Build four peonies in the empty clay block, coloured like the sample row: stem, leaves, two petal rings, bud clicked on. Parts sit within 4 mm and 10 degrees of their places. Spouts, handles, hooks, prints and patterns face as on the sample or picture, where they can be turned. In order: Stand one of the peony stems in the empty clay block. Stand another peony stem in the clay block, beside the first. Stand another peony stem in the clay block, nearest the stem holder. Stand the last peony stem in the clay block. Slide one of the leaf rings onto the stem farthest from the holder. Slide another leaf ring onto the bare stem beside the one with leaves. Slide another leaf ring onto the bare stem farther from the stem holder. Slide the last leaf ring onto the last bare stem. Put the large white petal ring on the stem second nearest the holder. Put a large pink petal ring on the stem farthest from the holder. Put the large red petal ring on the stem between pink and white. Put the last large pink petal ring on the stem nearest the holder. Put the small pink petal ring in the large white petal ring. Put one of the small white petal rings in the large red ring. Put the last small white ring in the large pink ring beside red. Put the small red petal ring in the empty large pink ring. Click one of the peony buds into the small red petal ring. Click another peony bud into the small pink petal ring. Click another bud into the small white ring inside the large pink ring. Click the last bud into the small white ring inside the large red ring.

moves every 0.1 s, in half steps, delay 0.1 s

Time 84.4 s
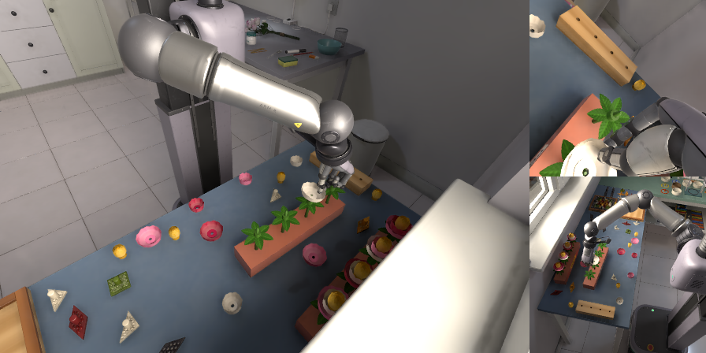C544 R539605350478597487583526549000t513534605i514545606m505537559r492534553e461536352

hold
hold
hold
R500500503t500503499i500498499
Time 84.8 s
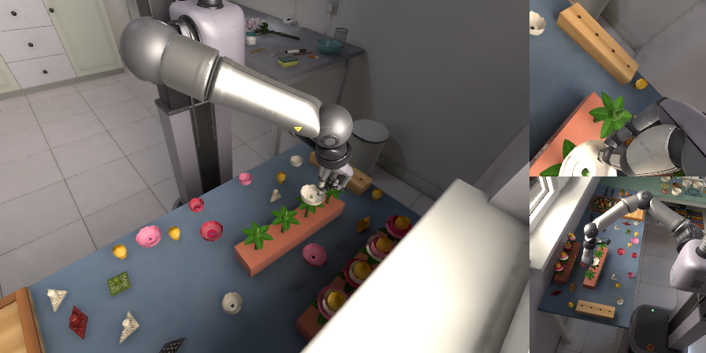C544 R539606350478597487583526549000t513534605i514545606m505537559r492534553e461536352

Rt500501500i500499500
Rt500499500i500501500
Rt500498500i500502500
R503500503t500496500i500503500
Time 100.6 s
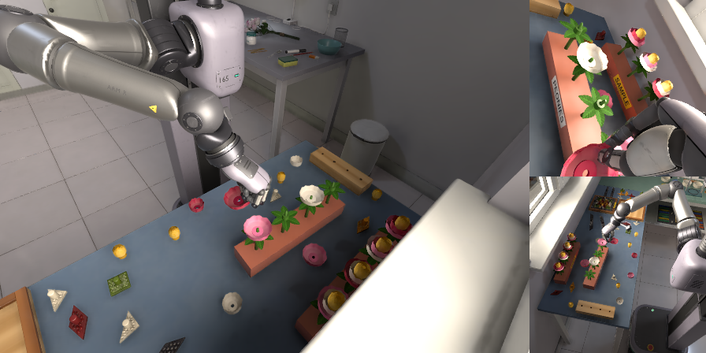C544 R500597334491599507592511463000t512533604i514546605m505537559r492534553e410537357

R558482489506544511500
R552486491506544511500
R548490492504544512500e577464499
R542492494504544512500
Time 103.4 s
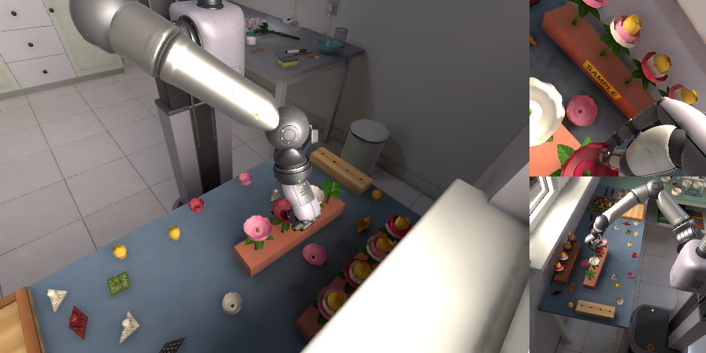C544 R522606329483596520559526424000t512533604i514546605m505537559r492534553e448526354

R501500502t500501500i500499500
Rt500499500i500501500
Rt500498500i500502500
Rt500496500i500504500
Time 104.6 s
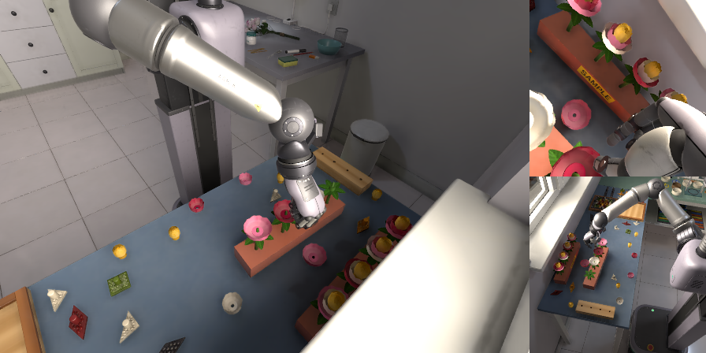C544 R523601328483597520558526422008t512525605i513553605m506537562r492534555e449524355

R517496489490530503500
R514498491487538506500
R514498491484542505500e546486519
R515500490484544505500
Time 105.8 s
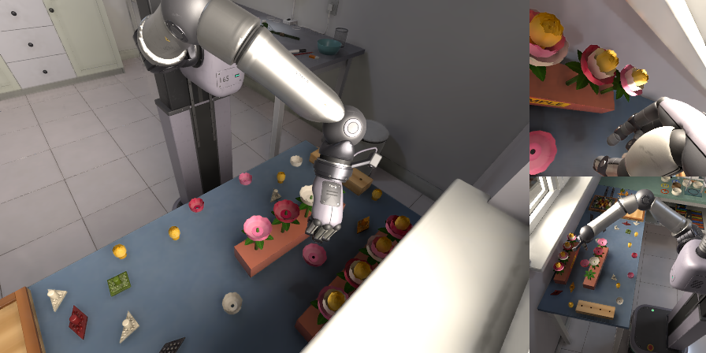C544 R532604321485599507490506401008t512525605i513553605m506537562r492534555e475525364

R517558489490528503500
R514586489
R512602493
R507596496
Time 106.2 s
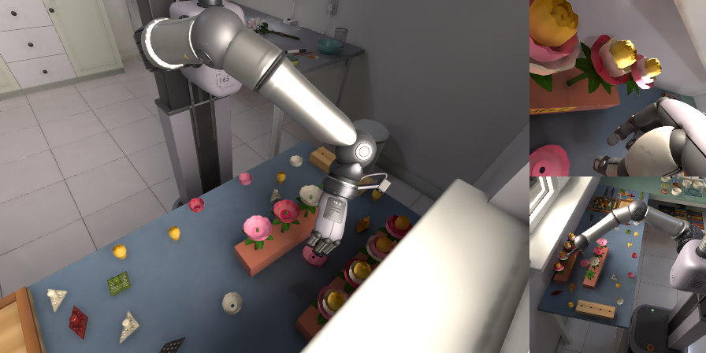C544 R534618318483598505475500403008t512525605i513553605m506537562r492534555e485538365

R503574500500500500500
R500542500
hold
hold
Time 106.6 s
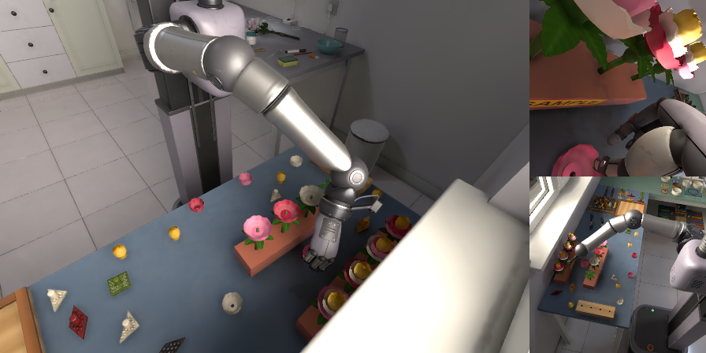C544 R535627318483598505475500403008t512525605i513553605m506537562r492534555e488544365

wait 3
R500496503
R498496504
hold
hold
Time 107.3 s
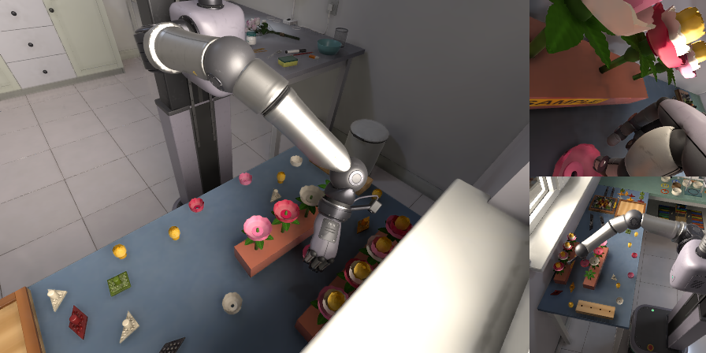C544 R535627318483598505475500403008t512525605i513553605m506537562r492534555e488545365

hold
R501518502t500505500i500495500e500518497
R501536502t500506500e505534496
R500536503i501494500
Rt500505500i501494500
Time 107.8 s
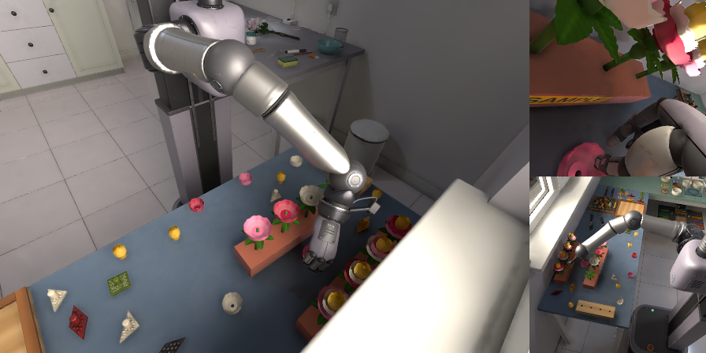C544 R535631318483598505475500403002t512529605i513549606m506537562r492534555e488548365

Rt500505500i501494500
Rt501505500i501494499
Rt500502499i500496499
R500496500t501503498i501496498m500500499r500500499
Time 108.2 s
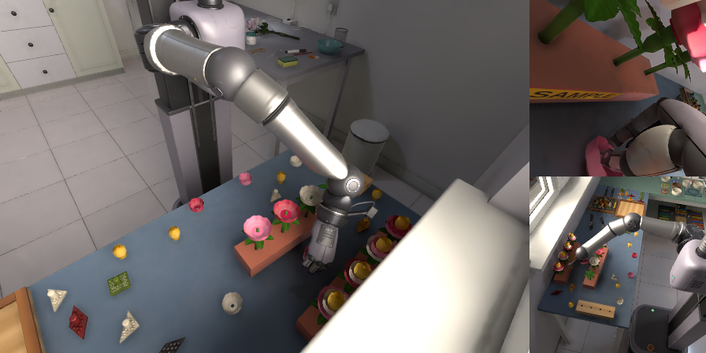C544 R535632318483598505475500403000t512532605i514546606m506537562r492534555e488549365

R500482500i500498499m500500498r500500498
R500460503m500500497
R500428503r500500498
R501400504
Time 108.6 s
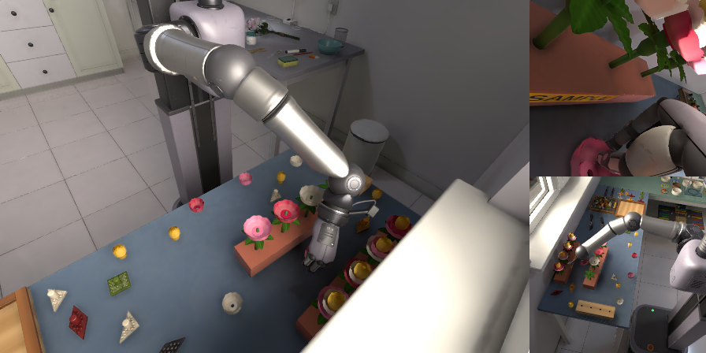C544 R535630318483598505475500403000t513531605i514542605m506537561r492534554e488547365

R503380510
R508370519e478424511
R514382533501496502500e477434513
R517402540504488502500
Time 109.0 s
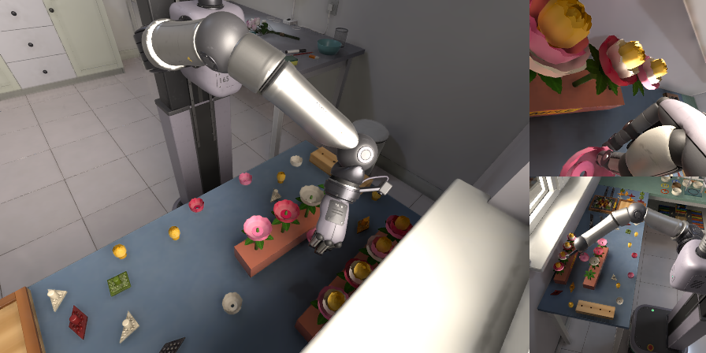C544 R535612319483599505475500403000t513531605i514542605m506537559r492534553e485534366

R520430543508476501500
R521448542511466501500
R522462546514458501500
R523470551515454503500
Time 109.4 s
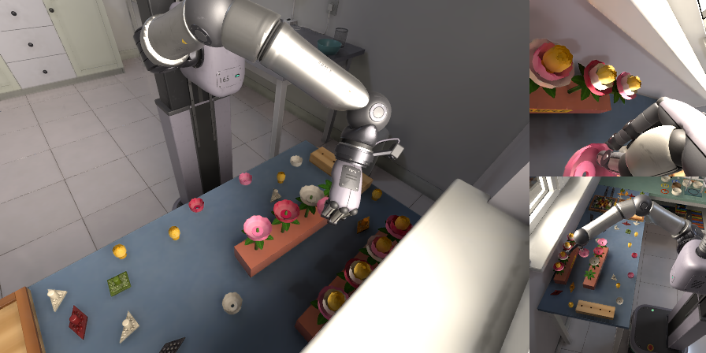C544 R539597327482598507490505401000t513531605i514542605m506537559r492534553e480524368

R527476558517454502500
R529480561517454502500
R530486558517454502500
R527492555515454503500e489498493
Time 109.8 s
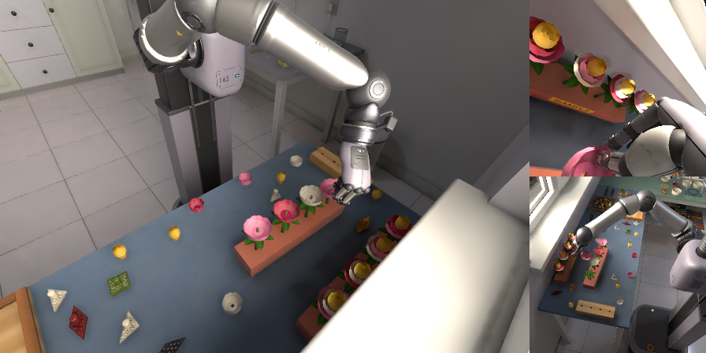C544 R544593337478597511517515403000t513531605i514542605m506537559r492534553e478521369

R524496548515456503500
R521502545514458501500
R525510549511466501500
R527524555508474501500
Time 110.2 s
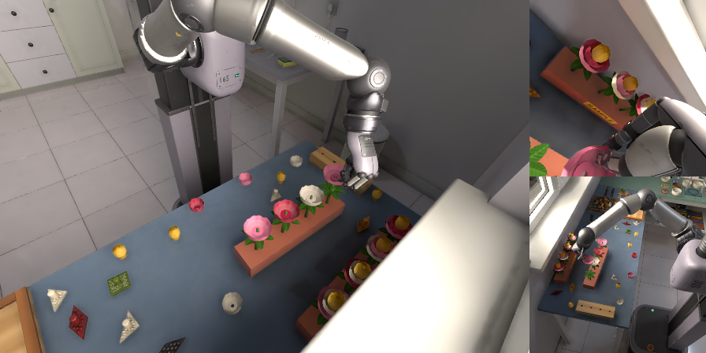C544 R547592344474596513539522411000t513531605i514542605m506537559r492534553e477521368

R522538549506486501500
R514544533
R507532515
R501518504
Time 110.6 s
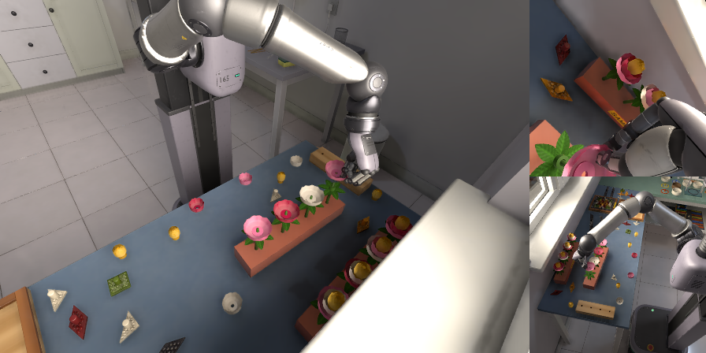C544 R551599352472595513549526417000t513531605i514542605m506537559r492534553e481524369

hold
hold
hold
R502508499501500504500
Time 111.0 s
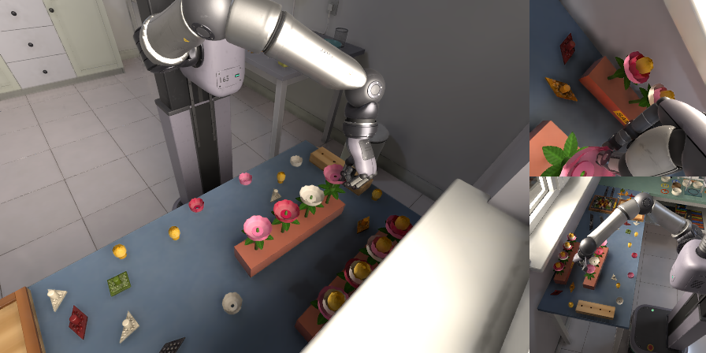C544 R551600352472595514549526417000t513531605i514542605m506537559r492534553e481524369

R503518497499500508500
R503522500e514522499
R501520502
R500516503501500502500
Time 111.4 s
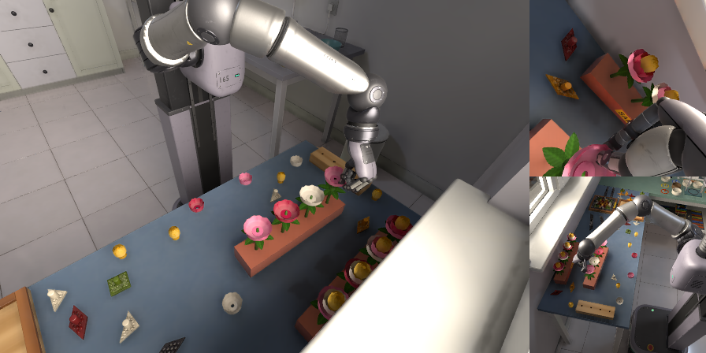C544 R552603352469594513548528417000t513531605i514542605m506537559r492534553e483527369

R498516501
R500514500
R500510500
hold
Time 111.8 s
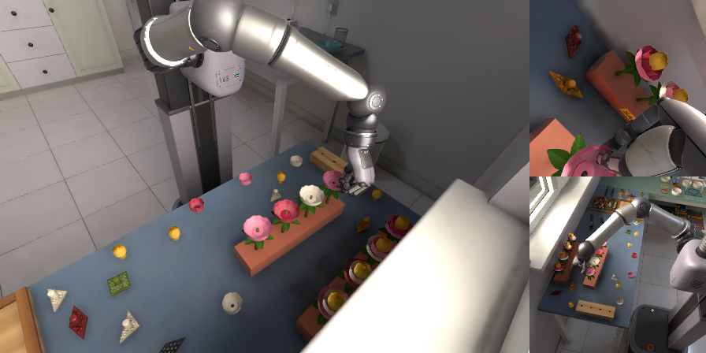C544 R552606352468594514547529417000t513531604i514542605m506537559r492534553e484529368

R500500503
hold
hold
hold
R500500503t500502500
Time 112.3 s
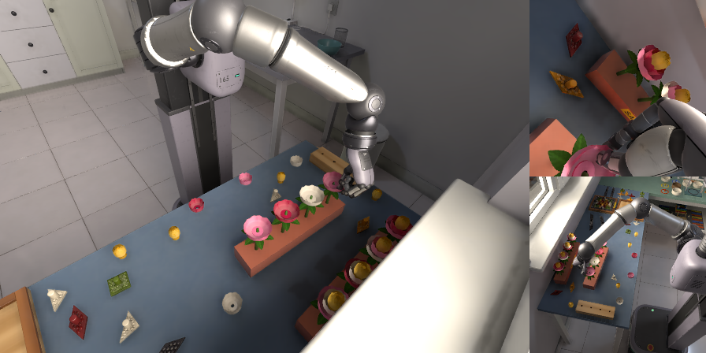C544 R552607352468594514547529417000t513531604i514542605m506537559r492534553e484529368

Rt500499500
Rt500498500i500502501
R500500500t500497500i499503501
Rt500497500i499505501
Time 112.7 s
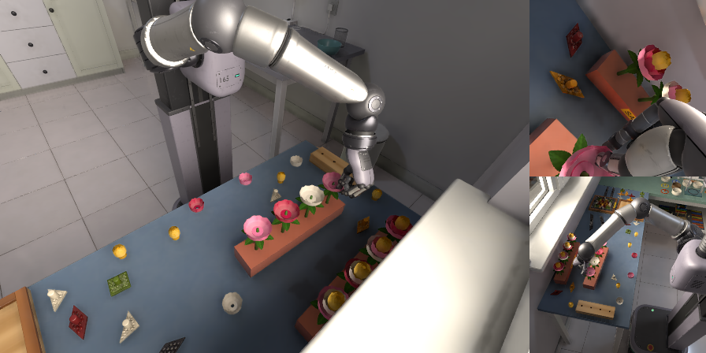C544 R552607352468594514547529417000t513529605i514543605m506537559r492534553e484529368

R502498499t500493500i498511500m500500501r500500501
Rt500496500i499510500m500500502r500500502
R502492499t500499500i499507499
R500476500m500500502r500500502
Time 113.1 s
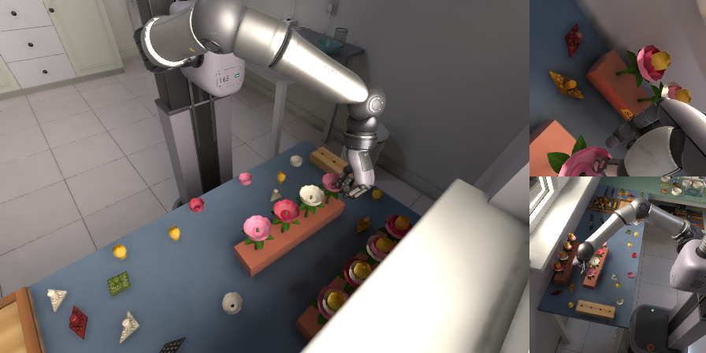C544 R552607351468594514547529417009t512524605i513553606m506537561r492534554e484529368

R495458504
R471446518
R450448533500498500500
R445462537500486497500e440450490
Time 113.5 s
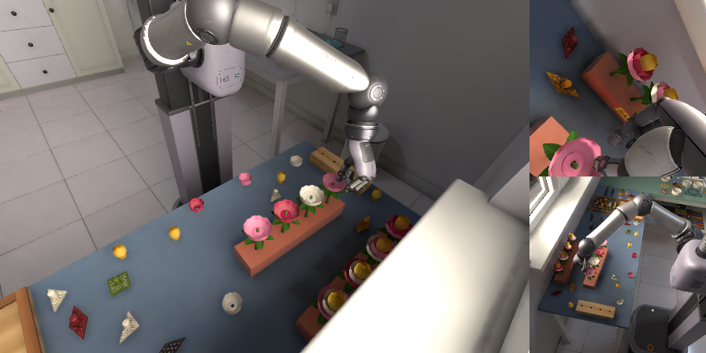C544 R548599353468594514548528417008t512525605i513554605m506537562r492534555e480523369

R454480532503472495500e441468481
R468494524505460493500e444484476
R474498519505456493500e447492473
R474500519506454492500
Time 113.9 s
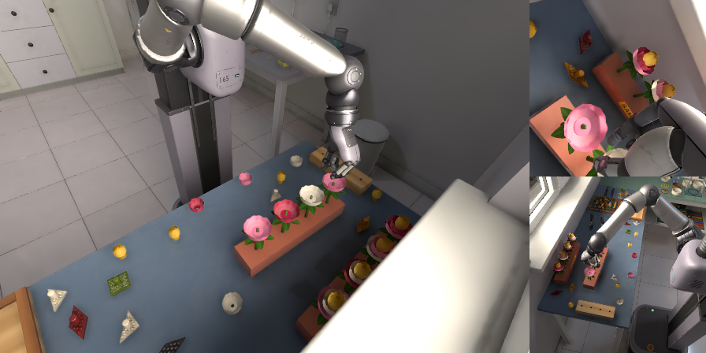C544 R541597358469595509564528429008t512525605i513554605m506537562r492534555e470518365

R472502520506452492500
R471502521505452491500
R469502522505452491500
R465504526505452491500
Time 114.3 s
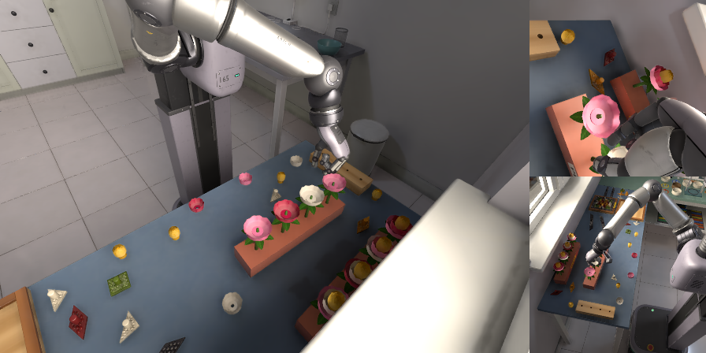C544 R537597360472596505581526448008t512525605i513554605m506537562r492534555e463518362

R460506527506452492500
R454508530506452492500e434520473
R453508531506452492500e432526473
R451510532505452491500
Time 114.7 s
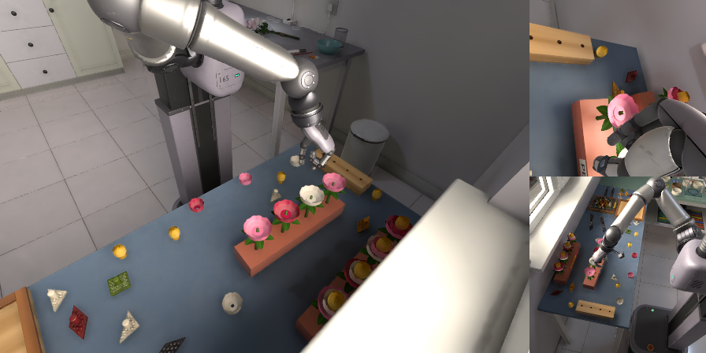C544 R529599365477597500595523478008t512525605i513554605m506537562r492534555e449521356

R453510534505452491500
R453510534505454491500
R453510534506454492500
R453510534506452492500
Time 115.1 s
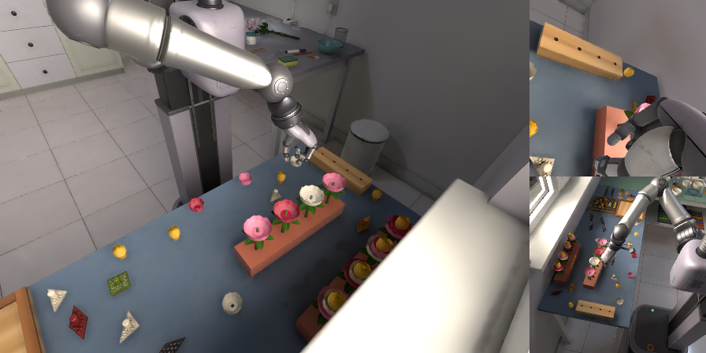C544 R522600370482598498598518503008t512525605i513554605m506537562r492534555e441525354

R453510531505452493500
R456510531505452491500
R459510529505452491500
R463512525506452492500
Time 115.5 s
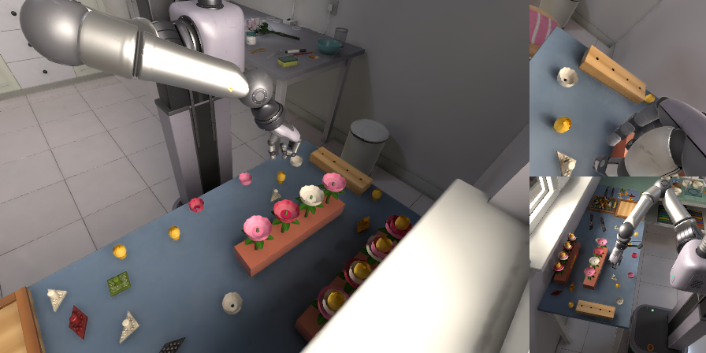C544 R514602375488599497594512531008t512525605i513554605m506537562r492534555e431531352

R466512522505452493500e465546492
R471512518505452493500
R473512517505452491500
R475512517505452491500
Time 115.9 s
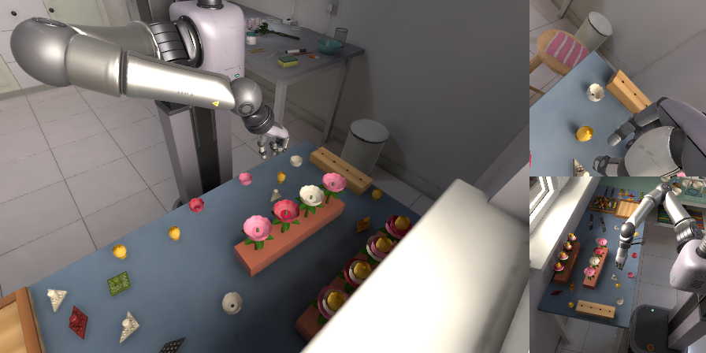C544 R508605379495600498580506560008t512525605i513554605m506537562r492534555e423540350

R475514517505452491500
R468526521505460493500
R459542529503470495500
R453570531
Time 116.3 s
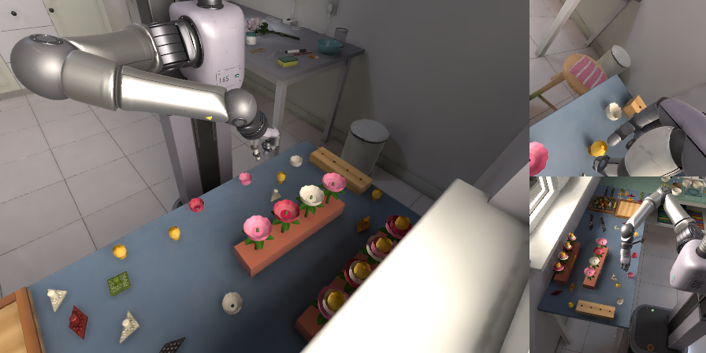C544 R504608382499600500565501576008t512525605i513554605m506537562r492534555e421544350

R456590531500492500500
R469588522
R485572513
R495544507500500500500
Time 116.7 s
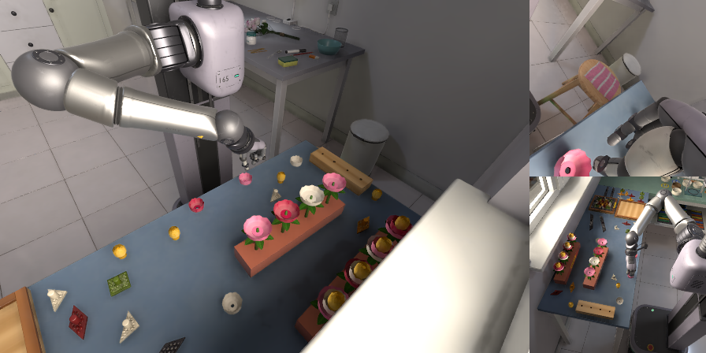C544 R496624386500600500560500580008t512525605i513554605m506537562r492534555e419550350

hold
hold
hold
hold
hold
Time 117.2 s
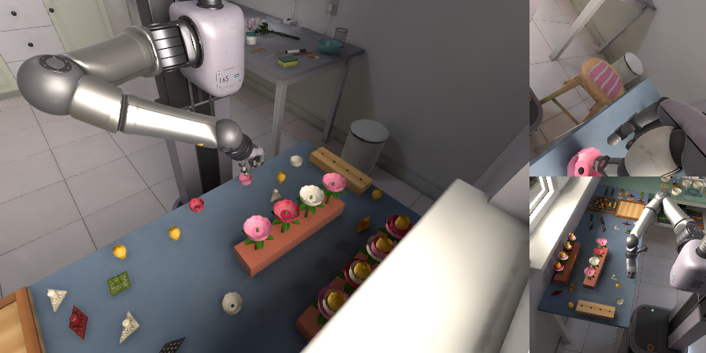C544 R496626387500600500560500580008t512525605i513554605m506537562r492534555e420551349

hold
R503500500
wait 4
R501516502t500506500i501495500e503510497
R501530502e507520496
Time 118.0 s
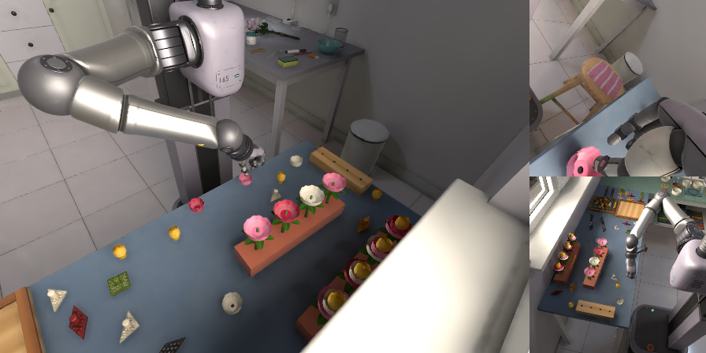C544 R496627386500600500560500580008t512525605i513553605m506537562r492534555e421551349

R501530502t500506500i501494500e507518496
Rt500506500i500494500e503506497
Rt500506500i500495500
Rt500505499i501494499
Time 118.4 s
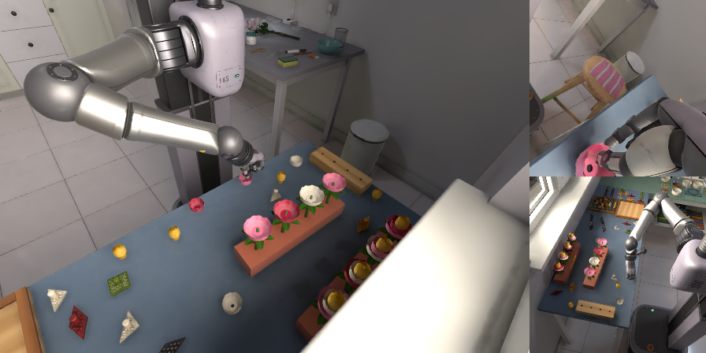C544 R497631386500600500560500580000t513532605i514548606m506537562r492534555e422553349

Rm500500499r500500499
R501496502m500500498
R501482502i500497499r500500498
R501462502m500500498
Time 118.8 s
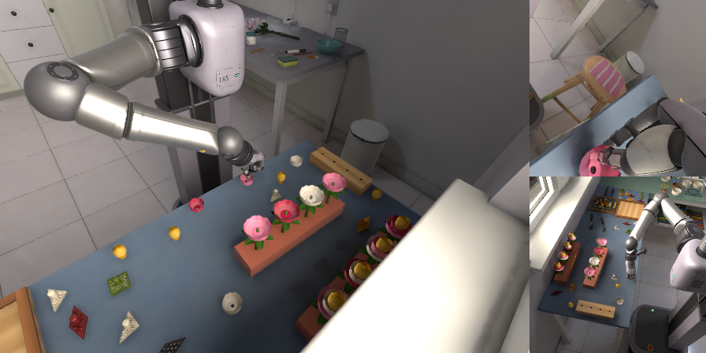C544 R497631386500600500560500580000t512534605i514545606m506537561r492534554e422553349

R506434495
R515412487
R533400471500498500500
R549400455500492500500
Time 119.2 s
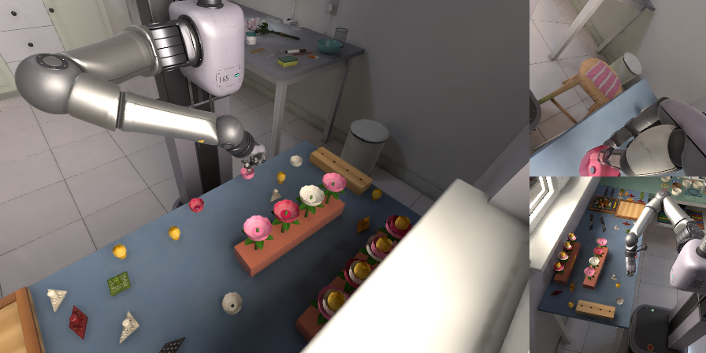C544 R497621385500600500560500580000t512534605i514545606m506537559r492534553e419550350

R564410440500482500500
R577422430500470500500e577478486
R586438422500466500500e597486486
R592450417500466500500e609496488
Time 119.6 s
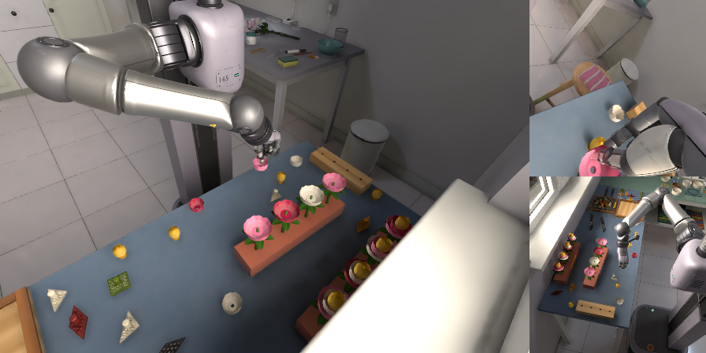C544 R507606376500600500553500585000t512534605i514545606m506537559r492534553e426544349

R592458417500464500500
R591466418500464500500
R583474425499470498500
R574486432499482498500
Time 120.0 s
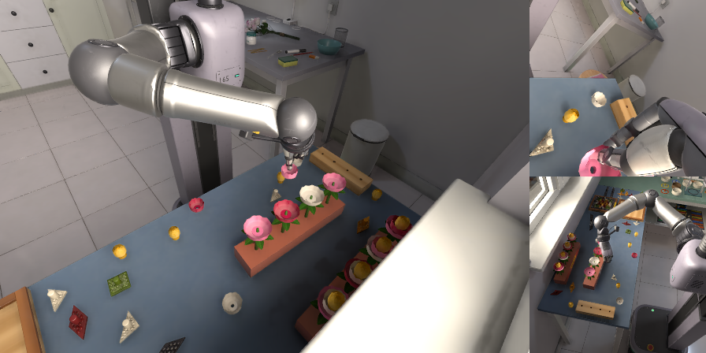C544 R523598361500600500533500594000t512534605i514545606m506537559r492534553e446543347

R553506451499492498500
R533520471
R514520486t501504499r500500499
hold
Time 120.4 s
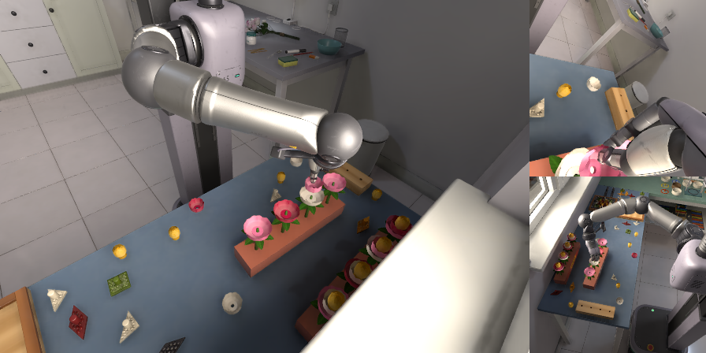C544 R533598351500600501525499597000t512534605i514545606m506537559r492534553e461546350

hold
hold
hold
hold
R500498503
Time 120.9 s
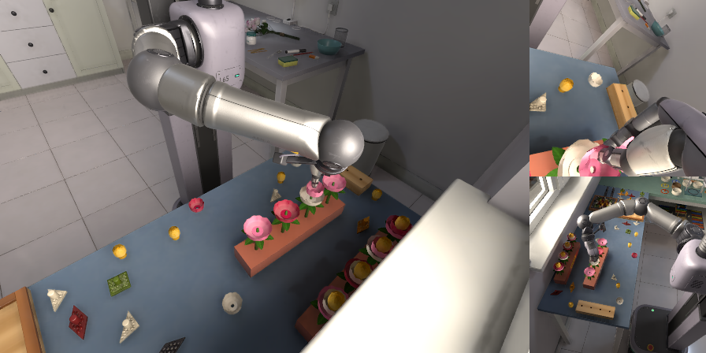C544 R534599351500600500525500597000t513534605i514545606m506537559r492534552e461546350

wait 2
R497504505
R495508507
R495514507
R498514504
R500514503
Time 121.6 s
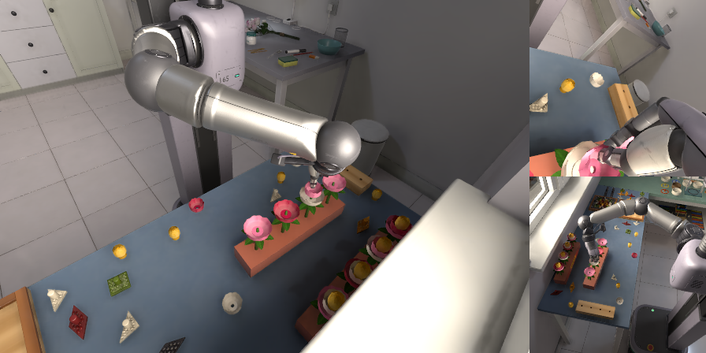C544 R533601351500600500525500597000t513534605i514545606m506537559r492534552e460546349

R501512502
hold
hold
hold
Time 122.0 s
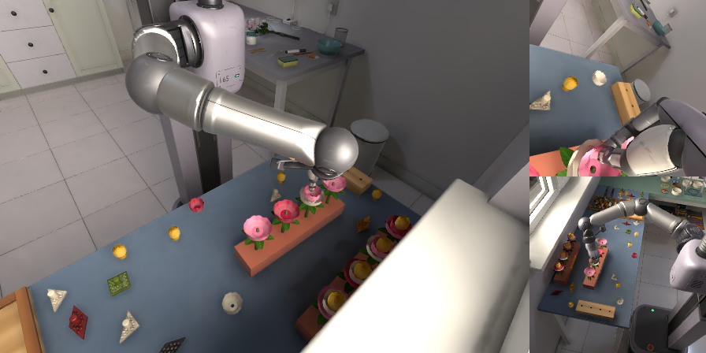C544 R533603351500600500525500597000t513534605i514545606m506537559r492534552e461547349

hold
R500500503t500502499i500498499
Rt499500500i500499500
Rt500498500i500502500
Rt500497500i499503500
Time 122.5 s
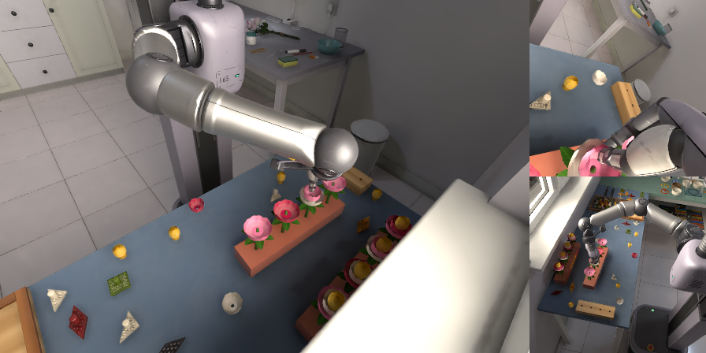C544 R533603351500600500525500597000t512533605i513546606m506537559r492534552e461548349

Rt501496500i500504499
R500494503t500493500i499509499m500500501r500500501
R501480504i499508499m500500502r500500502
R500466510
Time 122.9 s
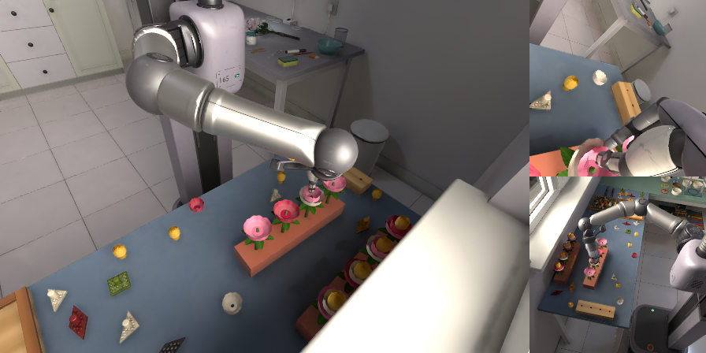C544 R533603351500600500525500597001t513529605i513548606m506537560r492534552e461548349

R501470536r500500502
R501486564m500500501
R502510594500508500500e481494495
R505526610500516500500e481498495
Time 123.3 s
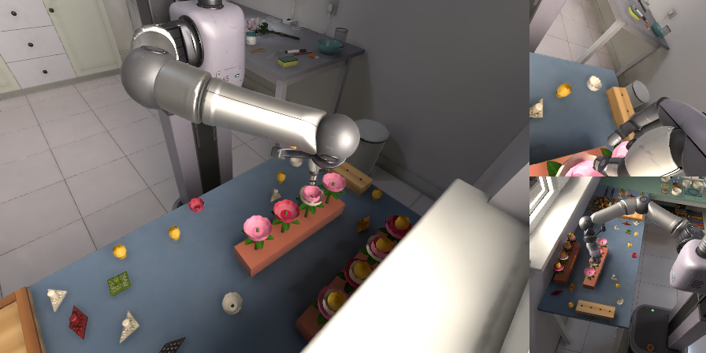C544 R533599356500600500525500597008t512525605i513554605m506537562r492534555e459545349

R505538620500520500500e487498497
R503544624500520500500e497498500
R503546624500518500500i500499500
R503548624501518502500
